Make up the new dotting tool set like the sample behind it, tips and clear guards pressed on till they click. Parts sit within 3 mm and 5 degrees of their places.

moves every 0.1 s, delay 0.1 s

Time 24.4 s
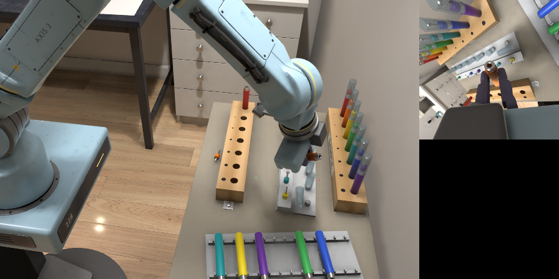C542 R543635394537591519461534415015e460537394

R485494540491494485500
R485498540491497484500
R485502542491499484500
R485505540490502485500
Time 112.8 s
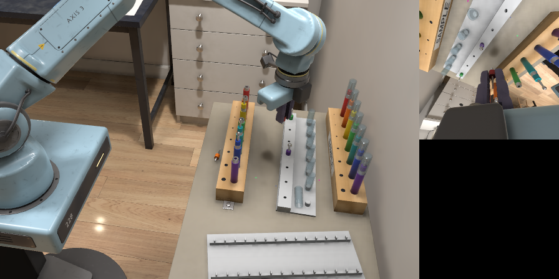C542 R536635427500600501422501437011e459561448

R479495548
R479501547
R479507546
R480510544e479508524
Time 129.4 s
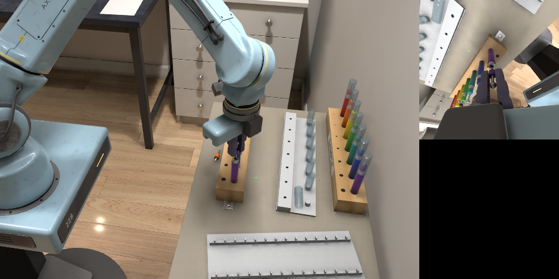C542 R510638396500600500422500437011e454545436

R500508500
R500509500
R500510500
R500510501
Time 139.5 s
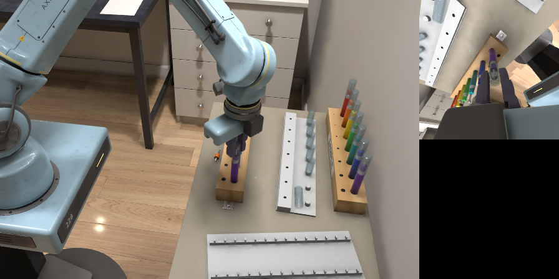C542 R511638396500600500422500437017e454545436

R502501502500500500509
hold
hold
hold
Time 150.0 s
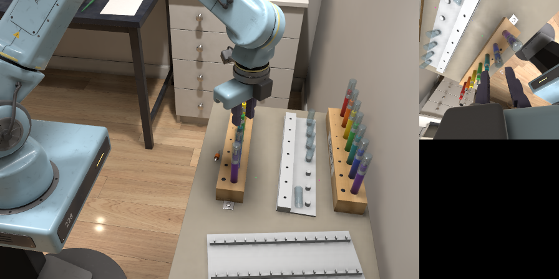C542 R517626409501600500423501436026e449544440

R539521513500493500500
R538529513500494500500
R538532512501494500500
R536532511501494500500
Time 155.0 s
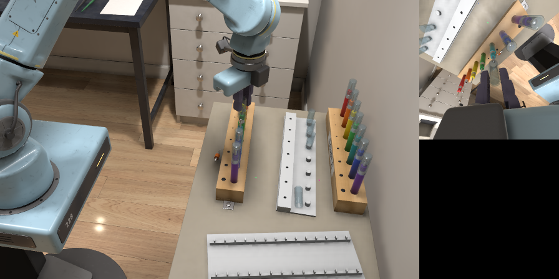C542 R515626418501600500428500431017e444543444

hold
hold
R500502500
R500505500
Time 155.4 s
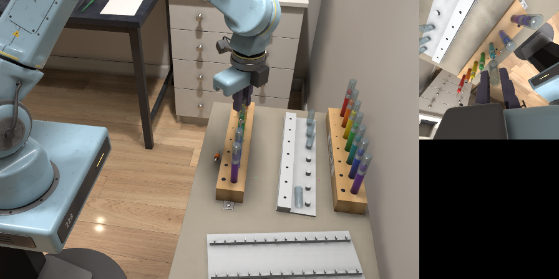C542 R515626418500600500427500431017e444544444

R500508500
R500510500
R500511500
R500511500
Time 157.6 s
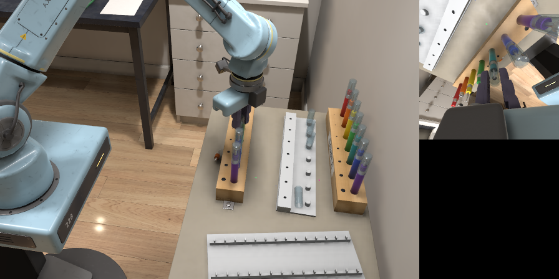C542 R515638418500600500427500431017e449549446

hold
hold
hold
hold
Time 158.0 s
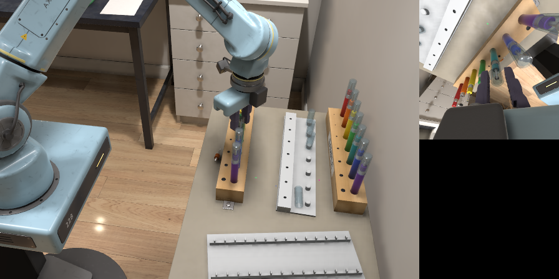C542 R515638419500600500427500431025e449549446

hold
hold
hold
R500491500e497498501
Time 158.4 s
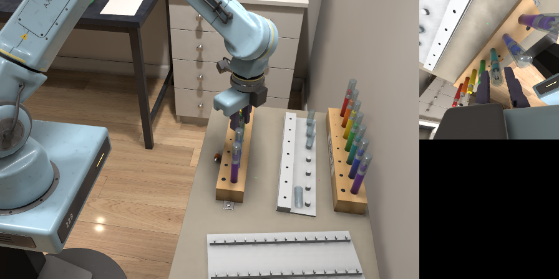C542 R515638419500600500427500431025e449549446

R500482500
R501473501
R506470502500499500500
R520478507500498500500
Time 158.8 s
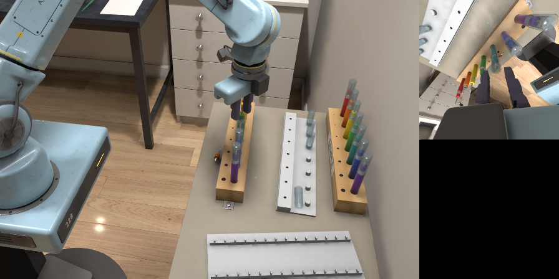C542 R516629419500600500427500431025e447546445

R534491511500496500500
R540508513500495500500
R540521513500495500500
R538529512501496500500e534537502
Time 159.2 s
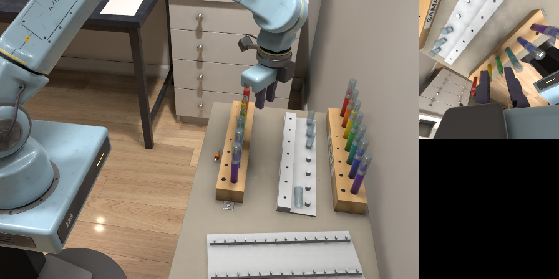C542 R532629424500600499432499426025e457554443

R538532512501496500500e533539500
R536533512500496499500
R536533511500496499500
R535531511501496500500
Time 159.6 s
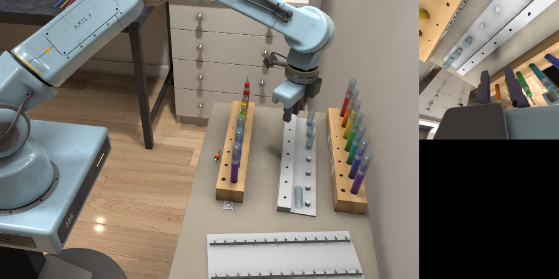C542 R546641429500600499437499423025e468567443

R533529510501497500500
R525524508501497499500
R517516505
R509507502
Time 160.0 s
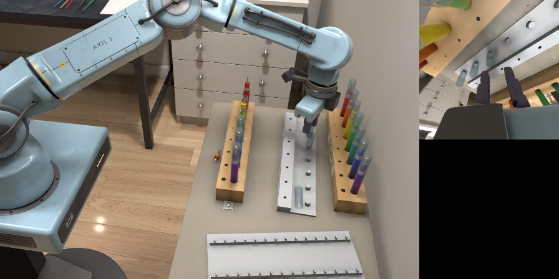C542 R559652433500600500441500419025e479582438

R503503501
hold
hold
R500506500
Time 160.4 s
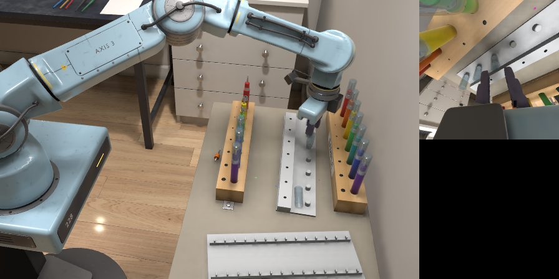C542 R560653433500600500441500419025e481585437

R500512500
R500514500
R499513499
R499511500
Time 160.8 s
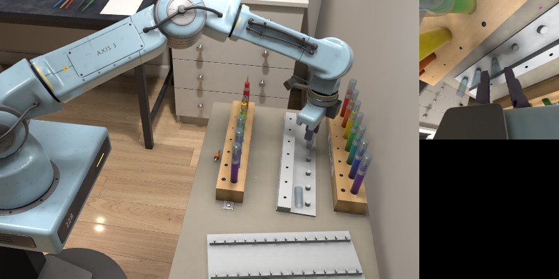C542 R560658433500600500441500419025e481588437

R500509500
R500505499
R499502498
hold
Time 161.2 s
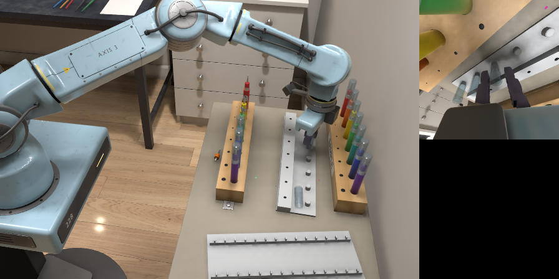C542 R560661432500600500441500419025e482589437

hold
R500500500500500500475
hold
hold
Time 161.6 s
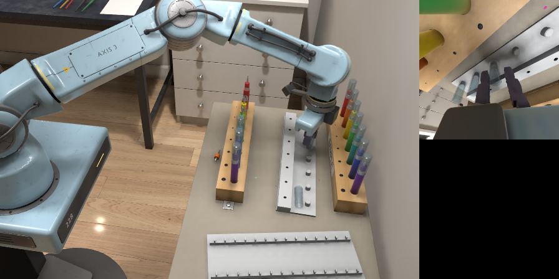C542 R560661432500600500441500419018e482589438

hold
hold
hold
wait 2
R500490500
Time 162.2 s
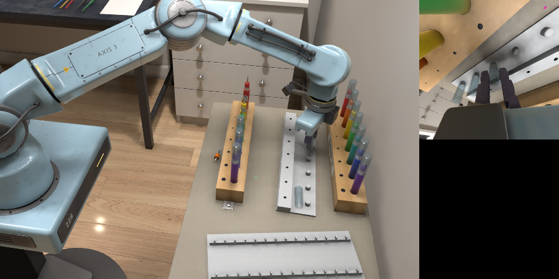C542 R560661432500600500441500419017e482589438

R500477500
R499464500e495484500
R497458500
R489456500500501500500
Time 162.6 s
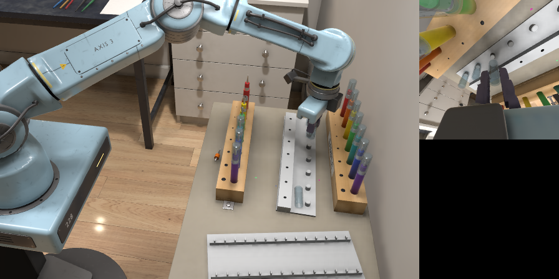C542 R559650432500600500441500420017e480584437

R479458498500503500500
R467463497499504500500
R458469497499505501500
R452476497500505501500e459461516
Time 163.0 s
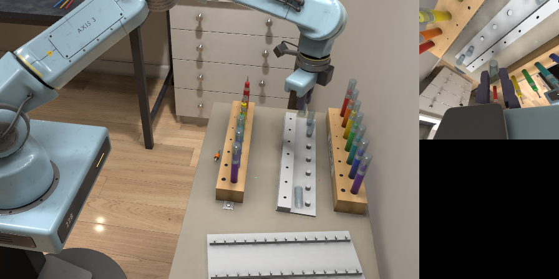C542 R548632431501600500437501422017e471568440

R449483495500505500500
R447490496499506500500
R451495496499506501500
R461499497499505501500
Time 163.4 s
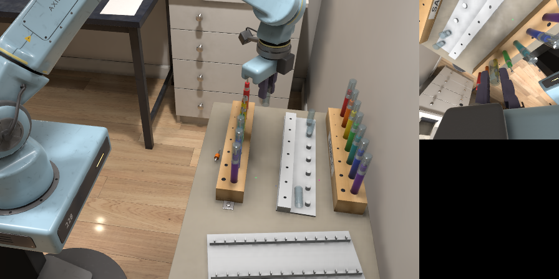C542 R524626430501600500430501429017e448549447

R473500497
R487501499e490496504
R496501500500501500500e497501504
hold
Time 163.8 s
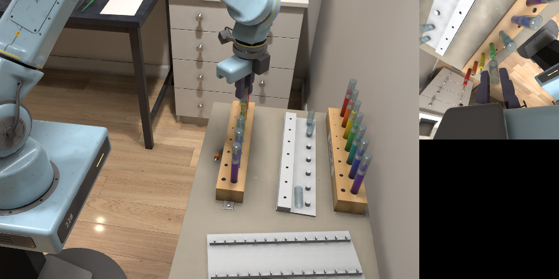C542 R516626429500600500428500431017e443546448

hold
R500501500
R500504500
R500508500
R500510500
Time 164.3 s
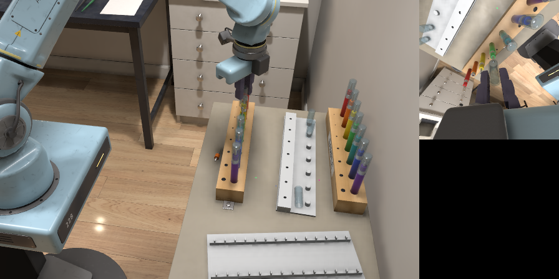C542 R516626429501600500428500431017e443546449

R500511500
R500511500
R500510500
R500509500
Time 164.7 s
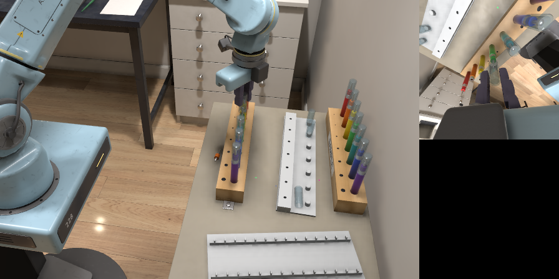C542 R516631429501600500427500431017e444548450

R500508500
R500508500
R500510500
R500511500
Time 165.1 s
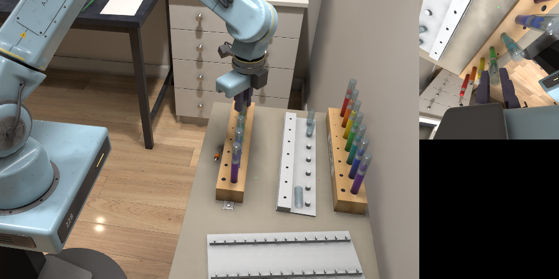C542 R516635429501600500428500431017e446550451

R500509500
R500507500
hold
R500505500
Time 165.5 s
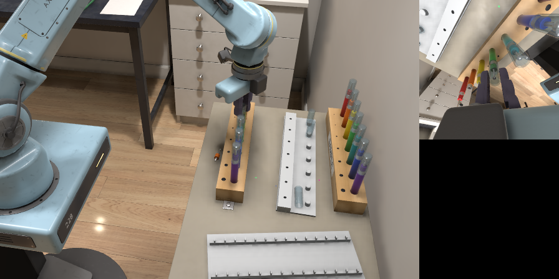C542 R516638429500600500428500431017e447551451

R500503500
R500501500
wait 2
R501501501500500500510
R502501502500500500508
hold
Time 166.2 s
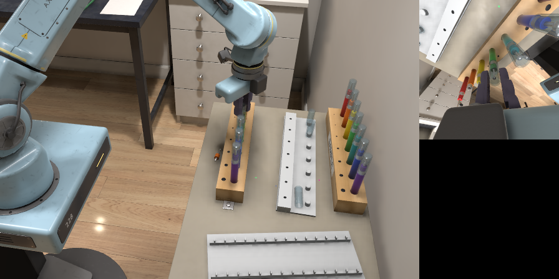C542 R516638429500600500428500431018e447551451

hold
hold
hold
hold
R500491500
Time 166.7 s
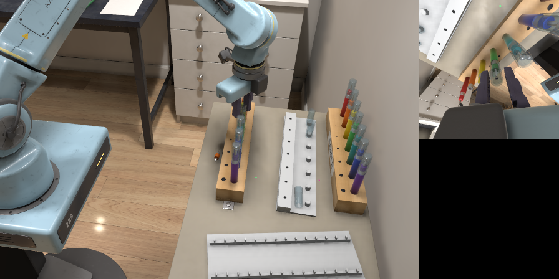C542 R517638429501600500428500431025e447551451

R500481500
R502473501e493491496
R506471502500498500500e495492495
R520478507500495500500e508501494
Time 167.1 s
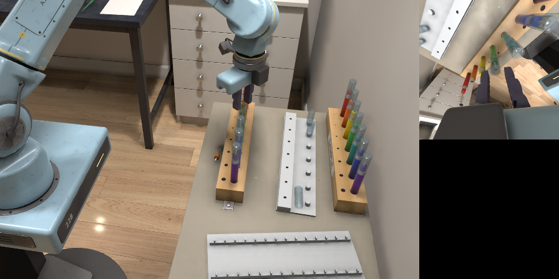C542 R517629430501600500428500431025e444548449

R534490511500491500500
R541508514500490501500
R540521514500490500500
R538530513501490500500
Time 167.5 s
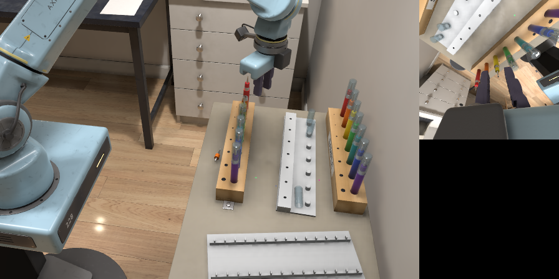C542 R530626434500600500436500423025e453553447

R537532513501490500500
R537533512501491500500
R536533512500491500500
R535532511500491499500
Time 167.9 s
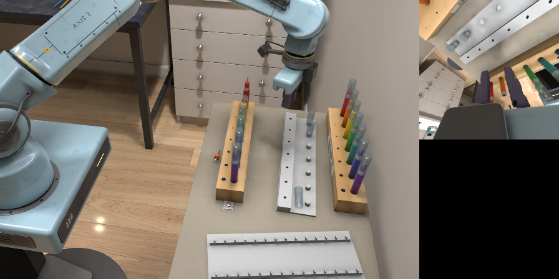C542 R546639439500600500448500415025e468568445

R533530511501491499500
R525523509501494500500
R517516506501496500500
R509508503
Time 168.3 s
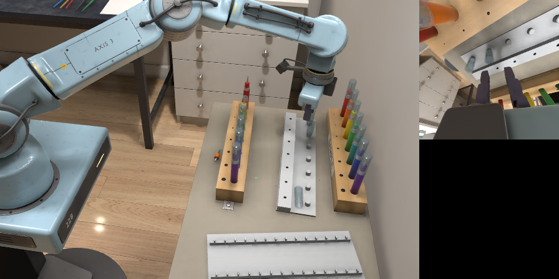C542 R560652444499600500459499409025e482589438

hold
hold
hold
R500506500
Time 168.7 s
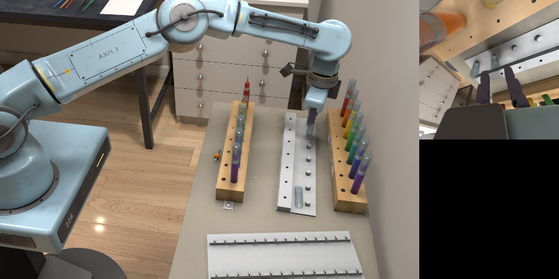C542 R562653445500600500460500408025e482590437

R500512500
R500515499
R500513499
R500511499
